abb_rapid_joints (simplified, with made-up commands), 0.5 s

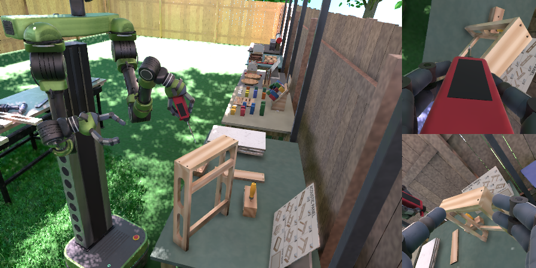R joints 41 -5 138 105 -86 80, 479 -260 1396, 89 41 -20, 22 -77 -60, 54, tips 0 -36 145, 12 35 146, -12 35 146. L joints -36 42 107 -55 -105 -159, 595 19 1409, 24 26 -94, 86 39 32, 35, tips 0 26 144, 12 -26 146, -12 -26 146. Torso joints 832. Base. Camera 1154 -918 1867, -40 79 -46, 88 47 6
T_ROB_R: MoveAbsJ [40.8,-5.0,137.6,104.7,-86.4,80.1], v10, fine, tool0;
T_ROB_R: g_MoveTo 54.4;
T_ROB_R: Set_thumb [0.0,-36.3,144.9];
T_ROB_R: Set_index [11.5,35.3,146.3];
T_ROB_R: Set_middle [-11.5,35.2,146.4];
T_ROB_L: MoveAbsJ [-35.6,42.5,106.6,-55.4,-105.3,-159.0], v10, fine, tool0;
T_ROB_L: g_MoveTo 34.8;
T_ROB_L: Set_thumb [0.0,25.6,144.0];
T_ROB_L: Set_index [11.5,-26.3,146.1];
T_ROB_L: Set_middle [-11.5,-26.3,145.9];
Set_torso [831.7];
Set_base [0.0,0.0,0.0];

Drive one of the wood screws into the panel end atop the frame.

T_ROB_R: MoveAbsJ [40.8,-5.1,137.7,104.7,-86.4,80.1], v10, fine, tool0;
T_ROB_R: g_MoveTo 55.0;
T_ROB_R: Set_thumb [0.0,-35.9,145.0];
T_ROB_R: Set_index [11.5,35.6,146.3];
T_ROB_R: Set_middle [-11.5,35.5,146.4];
T_ROB_L: MoveAbsJ [-36.3,65.2,74.5,-39.8,-108.0,-147.0], v300, fine, tool0;
T_ROB_L: g_MoveTo 20.3;
T_ROB_L: Set_thumb [0.0,-13.0,124.4];
T_ROB_L: Set_index [11.5,10.4,129.3];
T_ROB_L: Set_middle [-11.5,9.6,129.0];
